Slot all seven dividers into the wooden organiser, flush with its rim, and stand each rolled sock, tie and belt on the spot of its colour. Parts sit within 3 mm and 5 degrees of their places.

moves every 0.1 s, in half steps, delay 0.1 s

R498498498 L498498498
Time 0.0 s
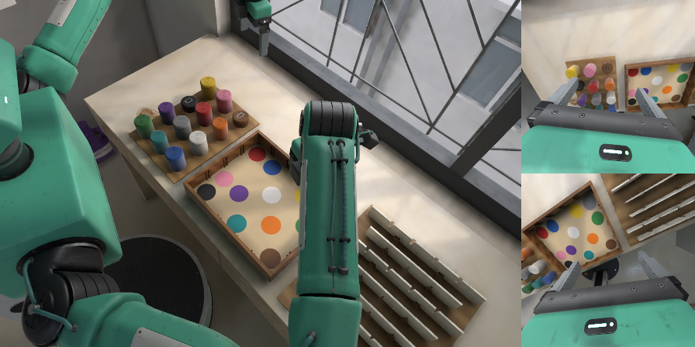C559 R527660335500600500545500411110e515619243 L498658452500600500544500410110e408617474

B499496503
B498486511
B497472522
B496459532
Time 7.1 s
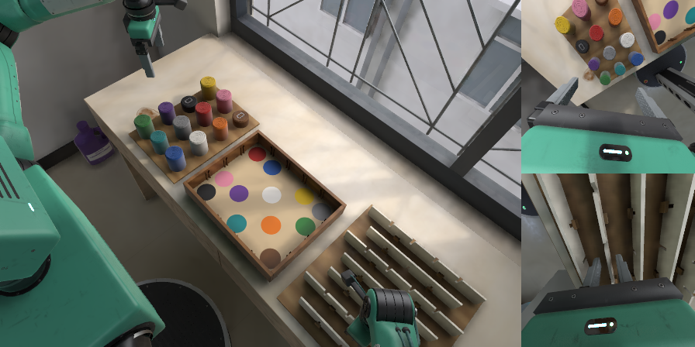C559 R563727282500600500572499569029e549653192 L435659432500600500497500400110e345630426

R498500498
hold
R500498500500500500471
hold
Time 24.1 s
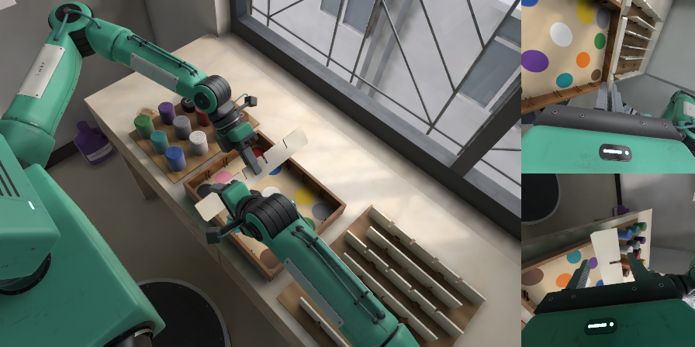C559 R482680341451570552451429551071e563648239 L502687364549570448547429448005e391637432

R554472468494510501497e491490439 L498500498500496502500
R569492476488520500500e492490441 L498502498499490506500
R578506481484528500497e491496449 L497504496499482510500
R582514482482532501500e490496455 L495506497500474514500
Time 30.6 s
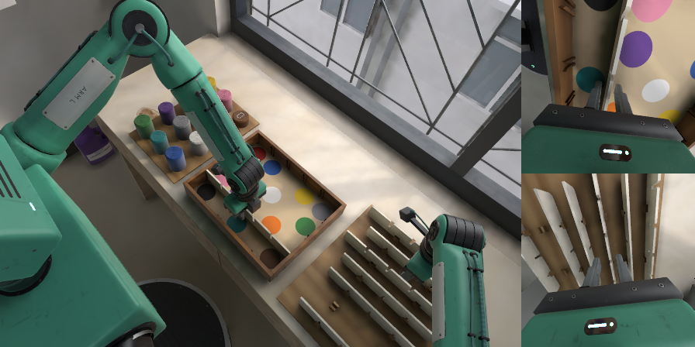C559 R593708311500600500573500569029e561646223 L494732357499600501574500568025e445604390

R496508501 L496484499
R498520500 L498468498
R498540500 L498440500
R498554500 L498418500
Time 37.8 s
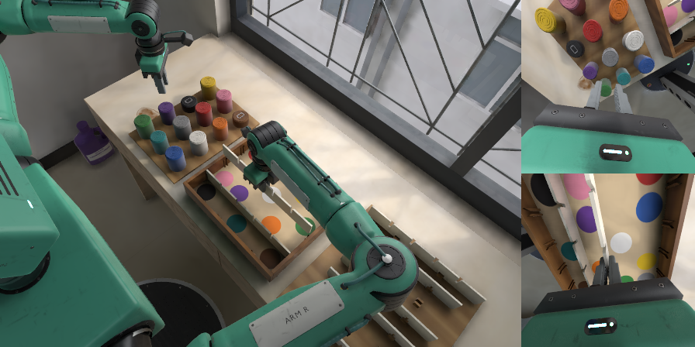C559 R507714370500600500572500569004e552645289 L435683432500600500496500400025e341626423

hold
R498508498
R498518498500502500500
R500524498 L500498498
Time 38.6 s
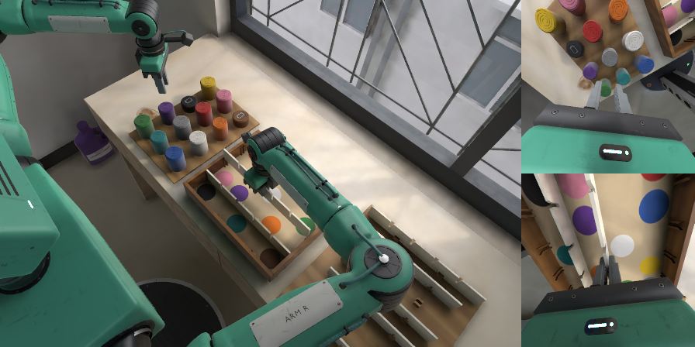C559 R507721370500600500573500569004e552649290 L435683432500600500496500400025e341626423

R499542496
R499534496e495514509
R500522498e498508502
R500508498
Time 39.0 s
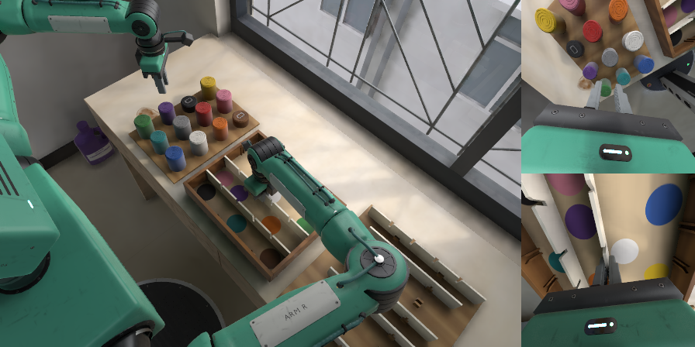C559 R507730370500600500573500569004e552653291 L435683432500600500496500400025e341626423

hold
hold
hold
R499504496500500500520
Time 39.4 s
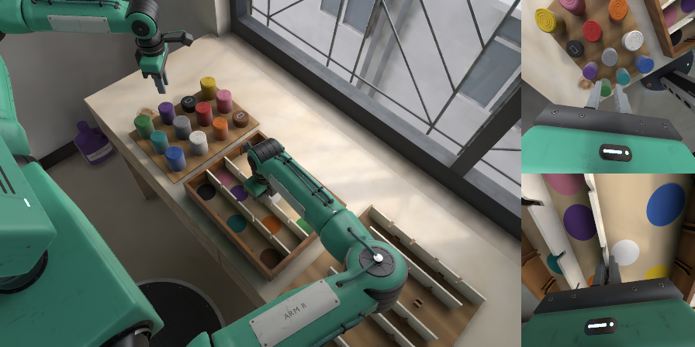C559 R507730370500600500573500569004e551654291 L435683432500600500496500400025e341625424

hold
hold
R500496498
R500494498
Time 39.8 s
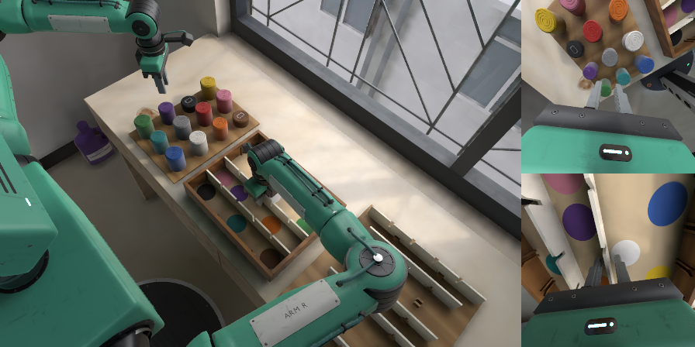C559 R507731370500600500573500569024e551654291 L435683432500600500496500400025e341625424

R500482498
R500466498
R500438498
R503412495
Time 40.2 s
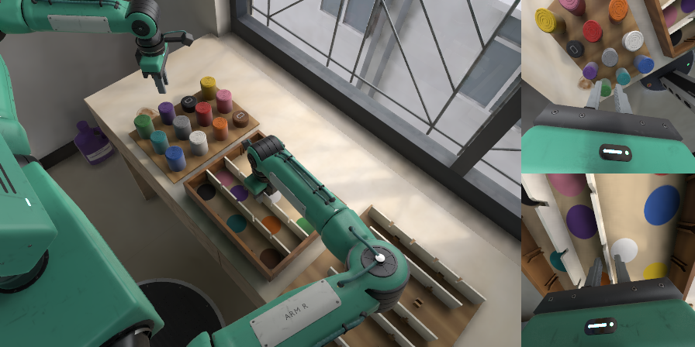C559 R507726370500600500573500569024e552652291 L435683432500600500496500400025e341625424

R519402491e507446481
R538408485
R567434474
R592468463
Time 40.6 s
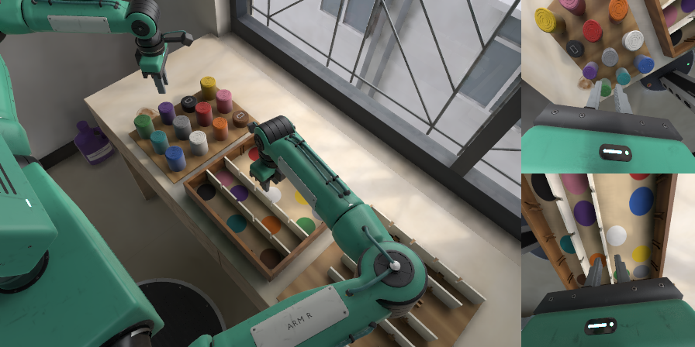C559 R512706368500600501573500569024e553642286 L434683432500600500496500400025e341626424

R601490460
R603498459e523500434
R604500461
R604498461500500498503
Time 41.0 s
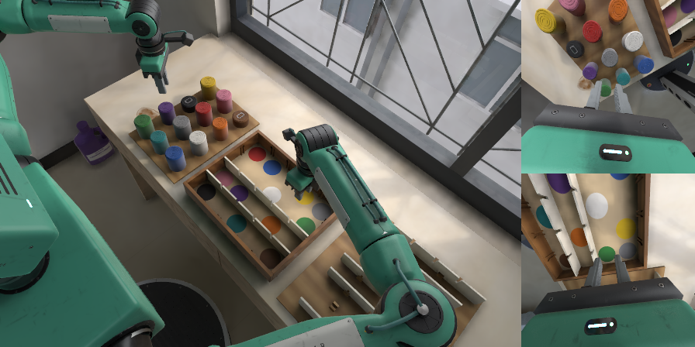C559 R535704359500600501573500569024e559641271 L435683432500600500496500400025e341626424

R601500460
R603498459e510502454
R605498459e508504456
R604498461e507508461
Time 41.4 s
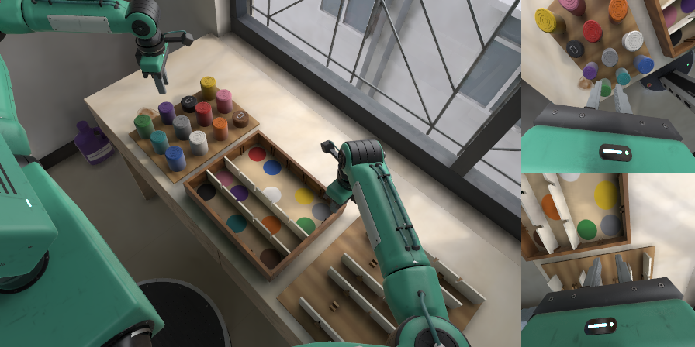C559 R557704351500600500573500569027e562642259 L435683432500600500496500400025e341625424

R602500461e504504469
R602498461
R603498459500498500500
R603498459
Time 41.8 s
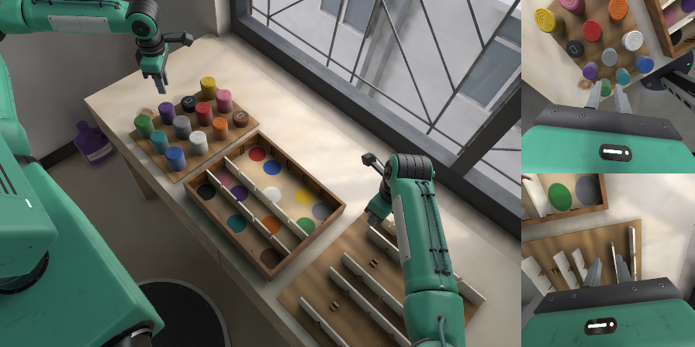C559 R580704343500600500572500569027e563643251 L435683432500600500496500400025e341626424

R602498461e499502496
R598498464
R588496467
R575500471
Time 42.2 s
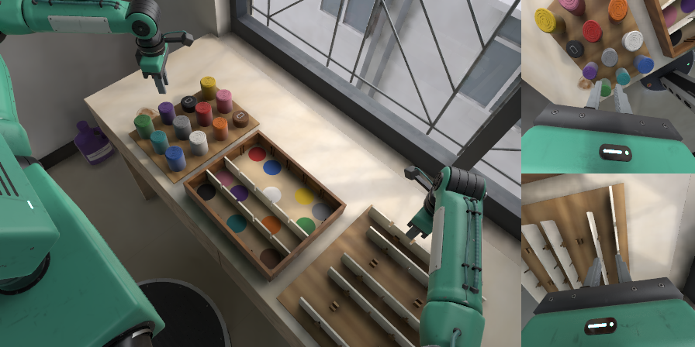C559 R602704334499600501572500569027e563644249 L435683432500600500496500400025e341626423

R557510478
R536518485
R519518491
R505514495
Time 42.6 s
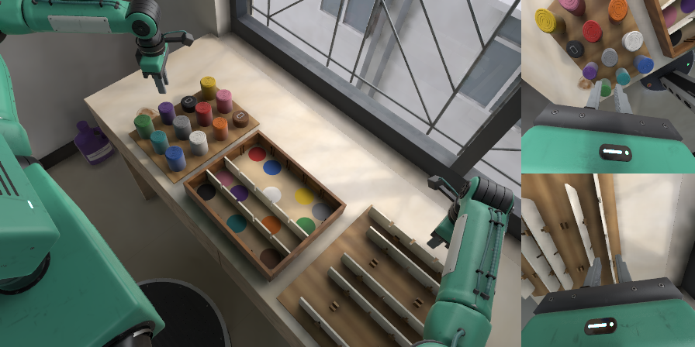C559 R613707330499600500572500569027e563647251 L435683432500600500496500400025e341626423

hold
R498502498
hold
hold
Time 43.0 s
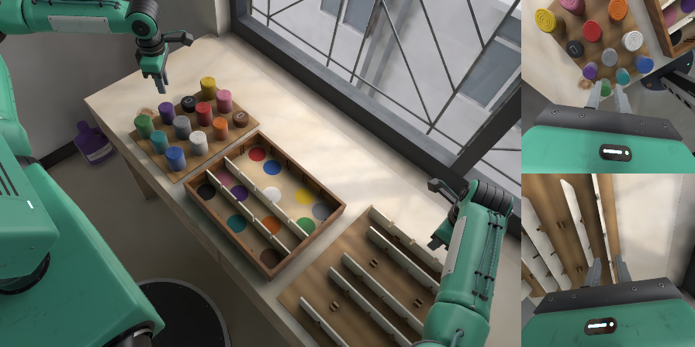C559 R614709330500600501572500569027e563648251 L435683432500600500496500400025e341626423

hold
hold
R498496498
hold
R498498498
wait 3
R498508498
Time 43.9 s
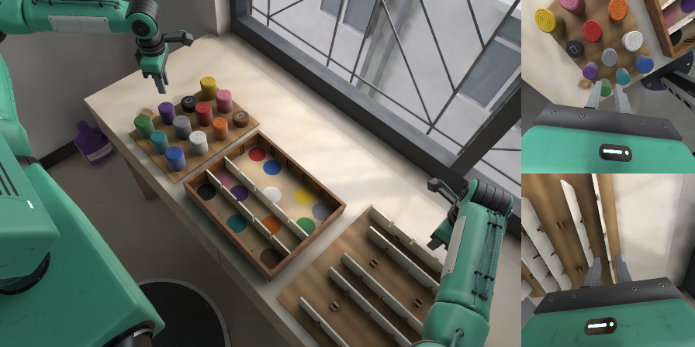C559 R614709330500600501572500569027e563648251 L435683432500600500496500400025e341626423

R498520498
R498538498e499514508
R498550498e499518508
R497554496e499520510
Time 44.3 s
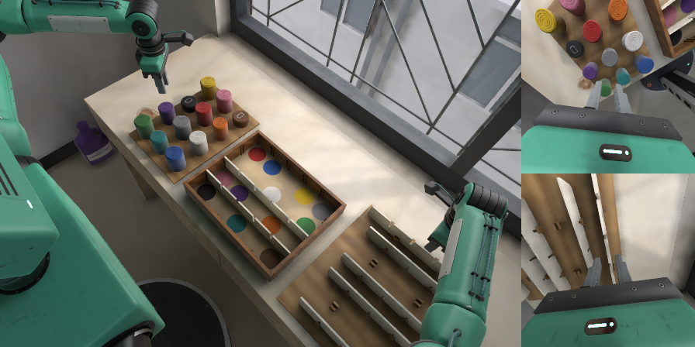C559 R613713330500600500572500569027e563650251 L435683432500600500496500400025e341625424

R499552496e497524508
R500544498502502500500
R498540498
R498528498
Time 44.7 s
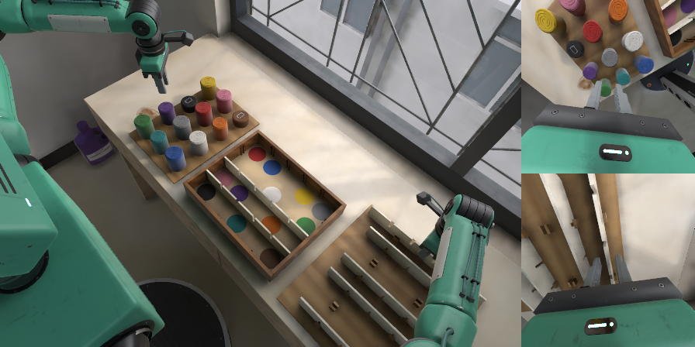C559 R614725330500600501572500569027e563654252 L435683432500600500496500400025e341625424

R498516500
hold
hold
R500498498500500498472
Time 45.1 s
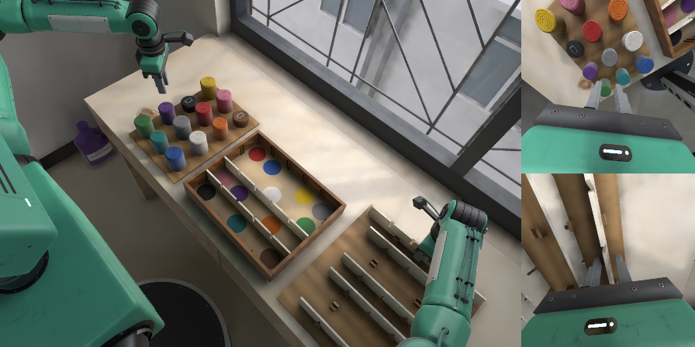C559 R613730330500600501573499569027e563657252 L435683432500600500496500400025e341625424

hold
hold
hold
hold
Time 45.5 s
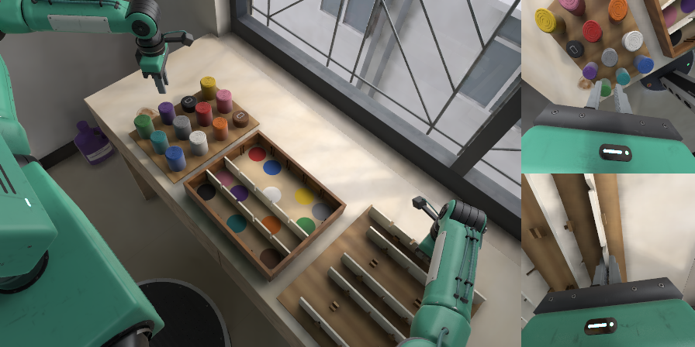C559 R614730330500600501573499569004e563656252 L435683432500600500496500400025e341625424

hold
R498482498e501504504 Le502510500
R498462498
R498432498
R492410503
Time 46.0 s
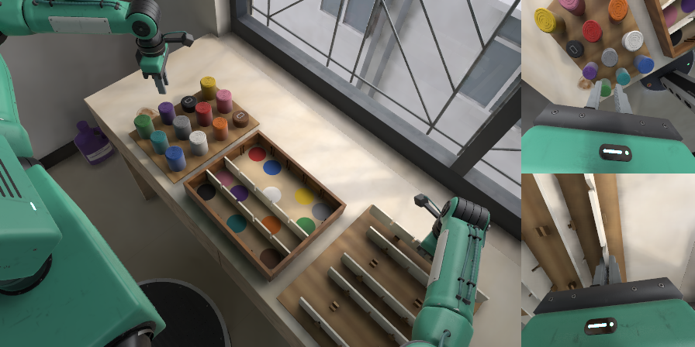C559 R613724330501600501573499569004e563656251 L435683432500600500496500400025e341627423

R466414515
R440430531e499466508
R417460542e498474512
R404484550e499490522
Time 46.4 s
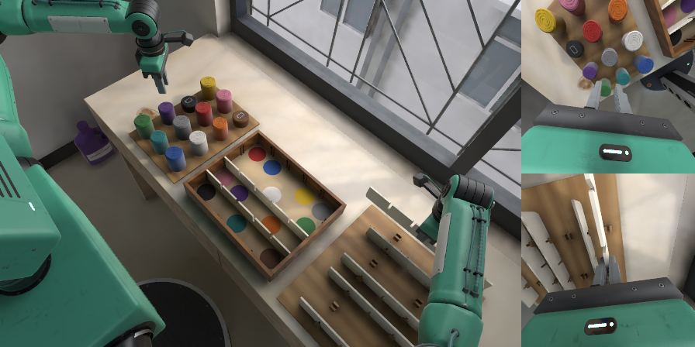C559 R604708335501600501573499569004e563648250 L435683432500600500496500400025e341626423

R400498552e498498529 Le502500502
R400500552e497498533
R400500550e495502537
R400494552e492494546
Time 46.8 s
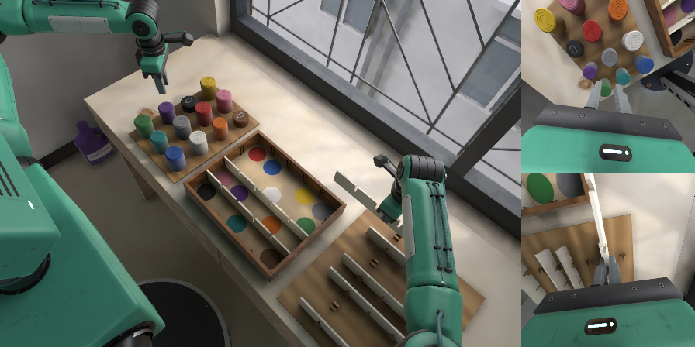C559 R583707347501600501573499569004e563646254 L435683432500600500496500400025e341626423

R400498550
R400496552500500502500
R398498553
R402498550e484496561
